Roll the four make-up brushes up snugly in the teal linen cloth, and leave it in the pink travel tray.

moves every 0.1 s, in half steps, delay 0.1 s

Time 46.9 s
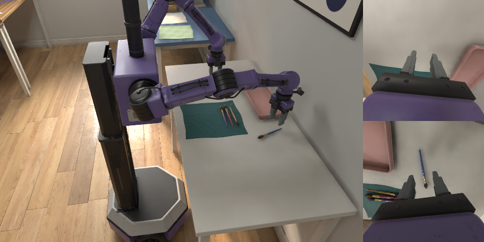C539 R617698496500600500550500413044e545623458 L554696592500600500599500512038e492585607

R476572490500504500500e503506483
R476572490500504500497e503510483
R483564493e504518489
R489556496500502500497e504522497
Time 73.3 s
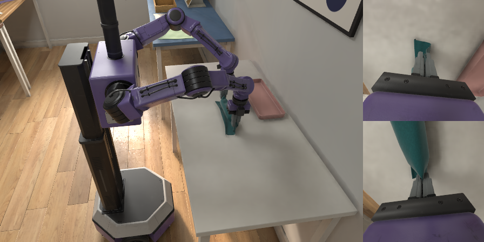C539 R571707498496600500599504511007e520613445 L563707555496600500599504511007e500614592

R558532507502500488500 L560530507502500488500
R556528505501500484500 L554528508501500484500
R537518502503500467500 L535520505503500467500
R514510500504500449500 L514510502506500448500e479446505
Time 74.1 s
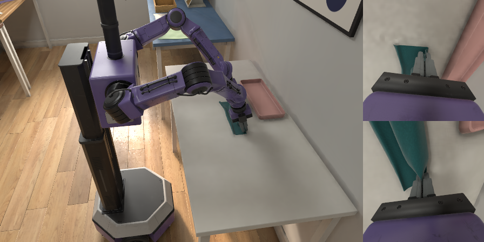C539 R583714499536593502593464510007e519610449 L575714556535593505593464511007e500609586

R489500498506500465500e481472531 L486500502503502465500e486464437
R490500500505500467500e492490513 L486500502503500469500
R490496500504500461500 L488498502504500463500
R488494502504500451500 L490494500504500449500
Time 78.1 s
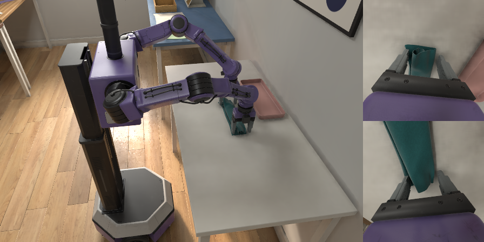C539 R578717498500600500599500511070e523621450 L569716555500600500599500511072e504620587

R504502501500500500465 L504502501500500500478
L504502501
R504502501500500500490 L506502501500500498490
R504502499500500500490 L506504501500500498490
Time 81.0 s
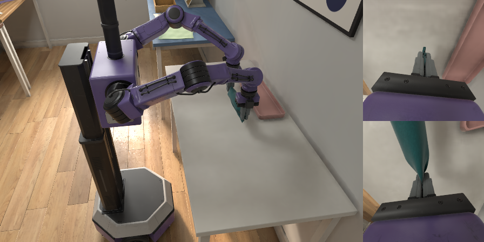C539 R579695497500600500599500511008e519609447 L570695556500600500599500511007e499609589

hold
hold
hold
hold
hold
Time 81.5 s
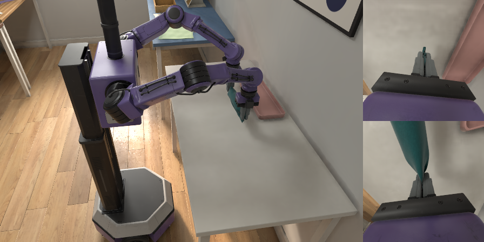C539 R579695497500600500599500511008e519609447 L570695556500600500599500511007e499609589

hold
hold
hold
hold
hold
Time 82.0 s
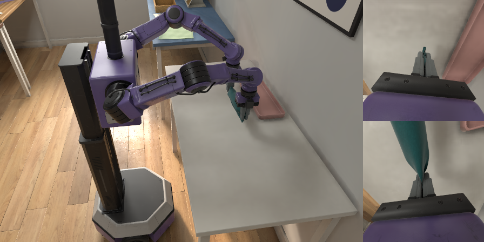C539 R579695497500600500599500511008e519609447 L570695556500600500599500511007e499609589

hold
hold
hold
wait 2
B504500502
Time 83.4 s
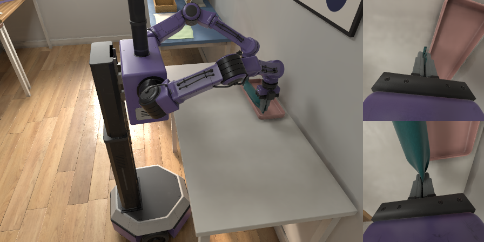C539 R608695515499600500598501519008e551609460 L594695573499600500598501519007e520609600

L493494497
hold
hold
hold
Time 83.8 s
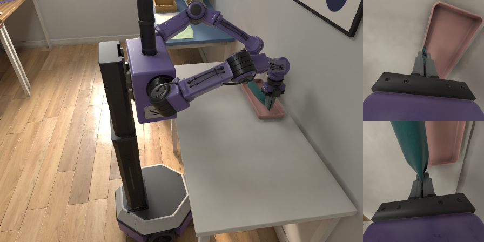C539 R613695519500600500598500521008e558609463 L598695576500600500598500521007e524609602

hold
L502502502
hold
hold
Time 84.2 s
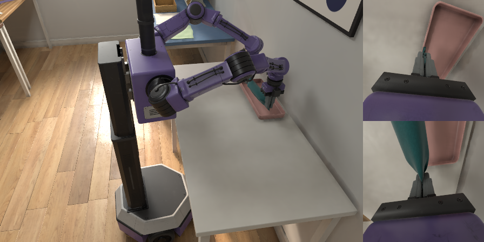C539 R613695519500600500598500521008e558609463 L598695576500600500598500521007e524609602

hold
hold
hold
hold
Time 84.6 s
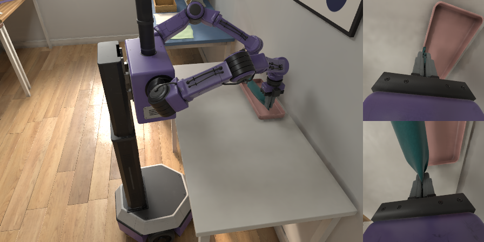C539 R612695519500600500598500521008e557609463 L598695576500600500598500521007e524609602

hold
hold
hold
hold
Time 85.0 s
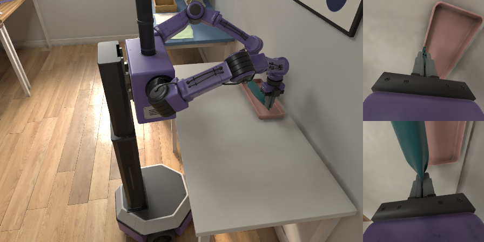C539 R612695519500600500598500521008e557609463 L598695576500600500598500521007e524609602

hold
hold
hold
hold
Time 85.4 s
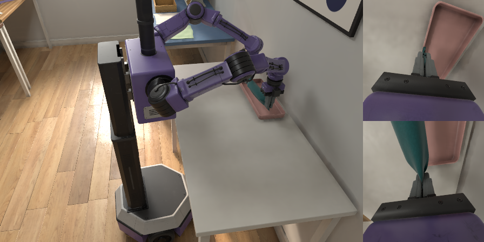C539 R613695519500600500598500521008e557609463 L598695576500600500598500521007e524609602

hold
hold
hold
hold
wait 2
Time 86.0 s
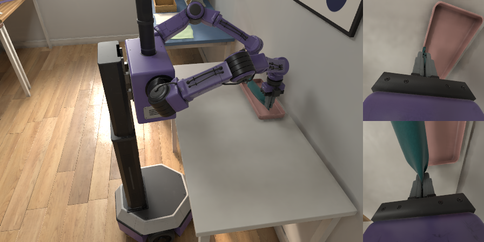C539 R613695519500600500598500521008e558609463 L598695576500600500598500521007e524609602

hold
hold
hold
hold
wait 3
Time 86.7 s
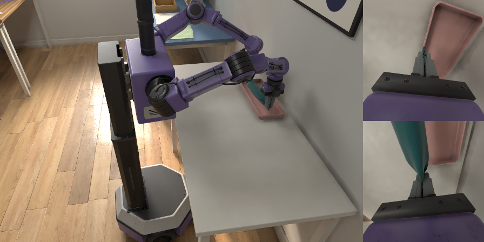C539 R613695519500600500598500521008e558609463 L598695576500600500598500521007e524609602

hold
hold
hold
hold
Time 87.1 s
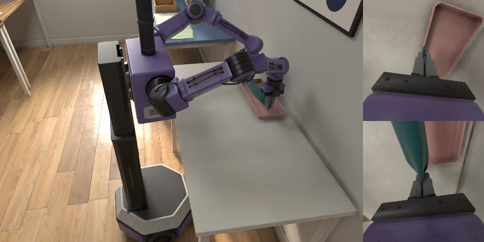C539 R613695519500600500598500521008e558609463 L598695576500600500598500521007e524609602

hold
hold
hold
hold
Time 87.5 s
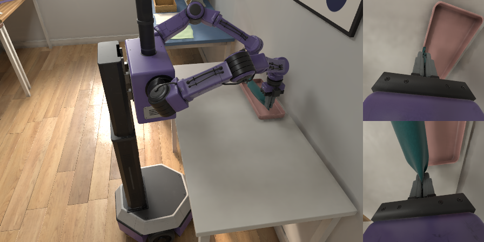C539 R613695519500600500598500521008e558609463 L598695576500600500598500521007e524609602

hold
hold
hold
hold
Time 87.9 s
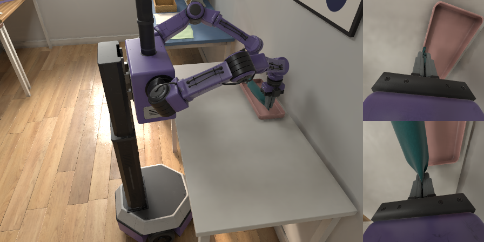C539 R613695519500600500598500521008e557609463 L598695576500600500598500521007e524609602

hold
hold
hold
hold
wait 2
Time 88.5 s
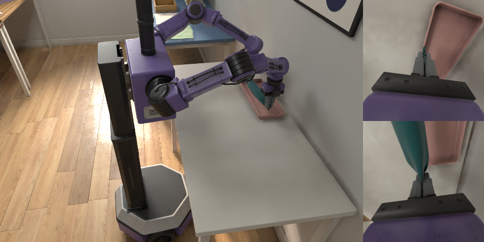C539 R613695519500600500598500521008e558609463 L598695576500600500598500521007e524609602

hold
hold
hold
hold
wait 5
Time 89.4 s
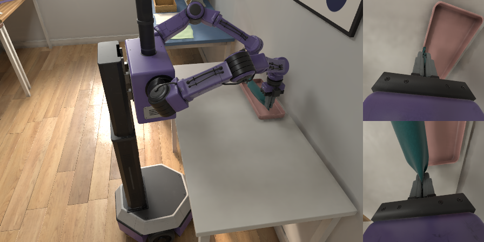C539 R613695519500600500598500521008e557609463 L598695576500600500598500521007e524609602

hold
hold
hold
hold
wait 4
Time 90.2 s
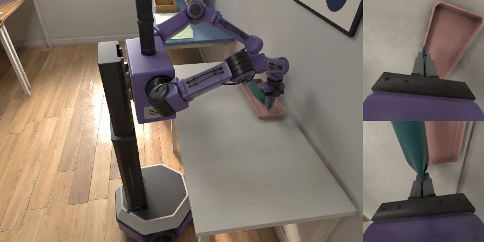C539 R613695519500600500598500521008e557609463 L598695576500600500598500521007e524609602

hold
hold
hold
hold
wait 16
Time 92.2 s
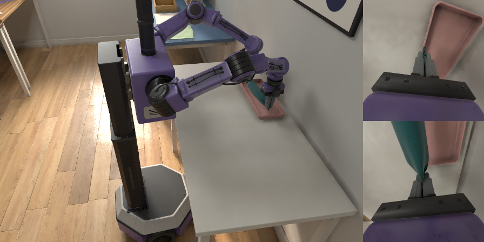C539 R613695519500600500598500521008e557609463 L598695576500600500598500521007e524609602

hold
hold
Le499488484
Le500474464
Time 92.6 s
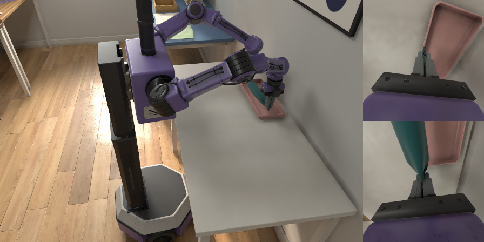C539 R613695519500600500598500521008e558609463 L598695576500600500598500521007e524609602

Le499462441
Le499462431
Le500466425
Le500474423
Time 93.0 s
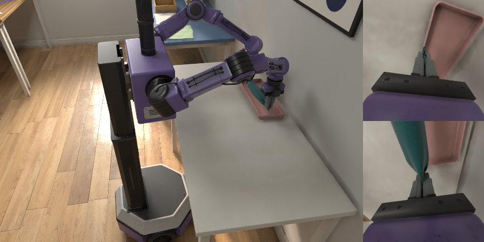C539 R613695519500600500598500521008e557609463 L598695576500600500598500520007e524604594

Le500480423
R501502506 L503500506e501490429
R508512539501506496500 L517508532501504496500e508508464
R518524574501510492500 L536516561501508494500e517528503
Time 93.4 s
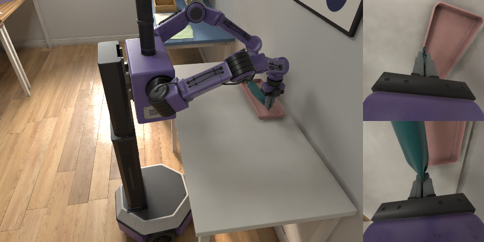C539 R613695519500600500598500521008e558609463 L598695576500600500598500520007e524600581

R525536591502512488500 L547526582501510492500
R532542588502510486500 L552532587500510490500
R538550561503506483500 L552538571502506488500
R544552532503504483500 L550542549504504485500
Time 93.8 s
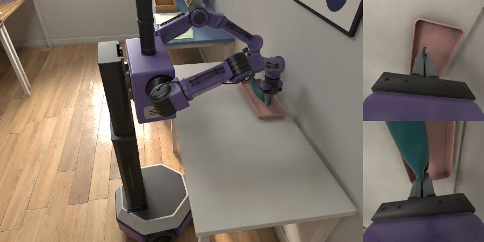C539 R617701533507600501599493515008e558616474 L606699590505600500599495515007e527606584

R547550513503502483500 L547544527504502485500
R548546507504500485500 L545546513504502485500
R546540507502500486500 L542542509502500488500
R543532505501500484500 L540538508502500488500
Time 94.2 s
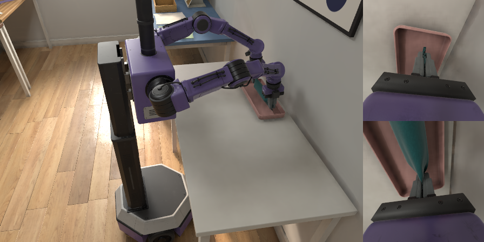C539 R625709536515599502598484513008e559625480 L614707594513599502598487513007e531615587

R527520502503500469500 L539532506502500488500
R508508499507500452500 L535528503502500486500
R491498497509500440500e477402496 L522518500503500471500
R481494497510500436500e456400531 L504506499507500454500
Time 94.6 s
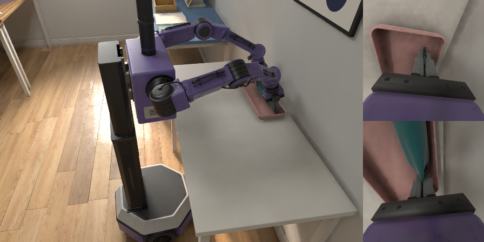C539 R629713537535594504593465512007e559626480 L621713595520598502597480513007e533623587

R477492498509498440500e446420557 L490498500509498442500
R477494496507500444500e447446563 L482494499509500440500
R483494497508500458500 L481492497509500440500
L481492497509500440500
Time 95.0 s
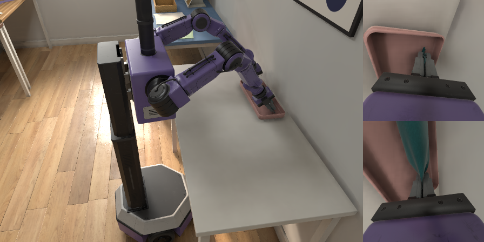C539 R626712536565576508575434511007e552611487 L619713595550587507586450512007e530612585

L486494498507500452500
L492494499503500471500
hold
L500498500
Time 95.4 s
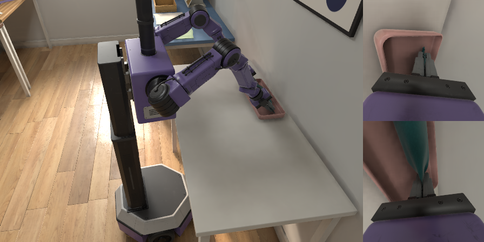C539 R625712536570571510570429510007e549610490 L617712595569571510571430509007e528606582

hold
hold
hold
R500500500500500500513 L500500500500500500513
hold
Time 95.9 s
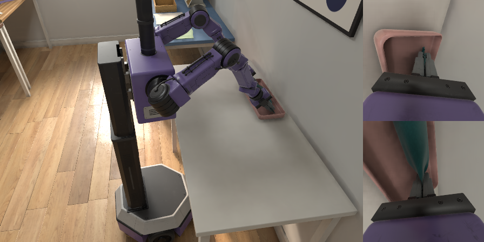C539 R625712536570571509570429509007e549610490 L617712595570571510570429509007e528606581

hold
hold
hold
hold
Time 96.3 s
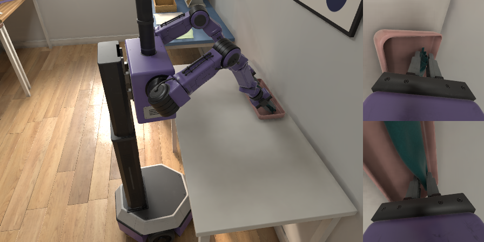C539 R625712536570571509570429509020e549610490 L617712595570571510570429509020e528607581

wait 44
L498498500
R489490498500500502500e500490488 L489490498498500502500
R475478496499500504500e502476471 L475478496499500504500
R463466496499500506500 L465468495499500506500
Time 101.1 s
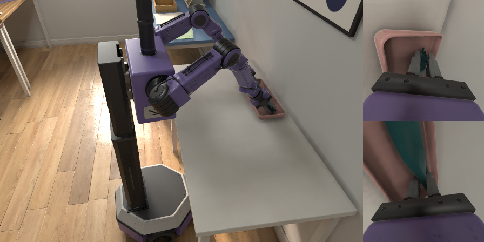C539 R625712536570571509570430510020e549609490 L617711595570571509570430510020e528606582

R459462494499500508500 L459462494499500508500
R456462493499500516500 L456460493499500516500
R456462491496500527503 L454460493496500527503
R456456489494500537500 L455456497494500537500
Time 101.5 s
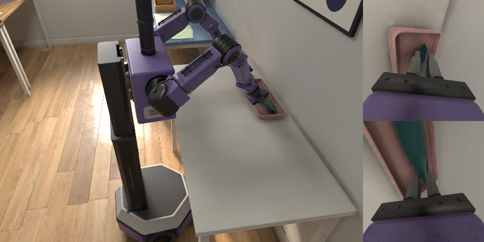C539 R618706535566574509574433510020e548603485 L610706594566575509574433510020e523598581

R457450487495500543518 L456452501495500543522
R462442480493500546500 L459442511493500546500
R471438472493500548519 L465436522493500548540
R480432465493500548500 L471430531493500548500
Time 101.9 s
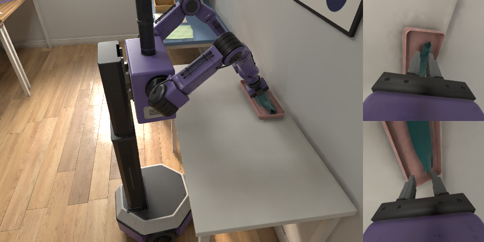C539 R611697533548588506587452512041e549598474 L603698594547588507587452512020e517591584

R484432462495500547500 L475430534493500546500e490496524
R487448472498500537500 L482446527495500533500e496500515
R493470483 L488468516
R497490492 L495488507499500508500
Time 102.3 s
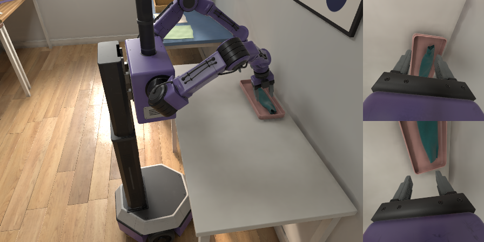C539 R608686527524597503596476513060e551598463 L598686599524597503596476513060e514589588

R500498498498500502500
hold
hold
hold
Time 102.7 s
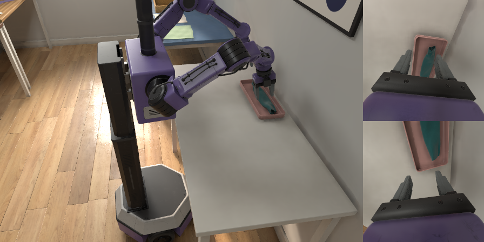C539 R608685526520598503597479513060e551598462 L598685600520598503597479513060e514589589

hold
hold
hold
hold
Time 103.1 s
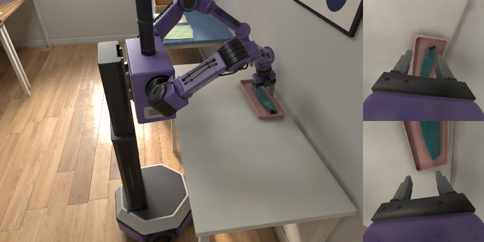C539 R608685526520598503597479513060e551598462 L598685600520598503597479513060e514589589

hold
hold
hold
hold
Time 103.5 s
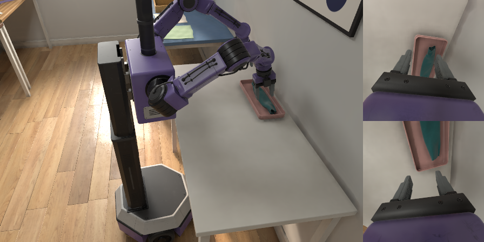C539 R608685526520598503597479513060e551598462 L598685600520598503597479513060e514589589

done
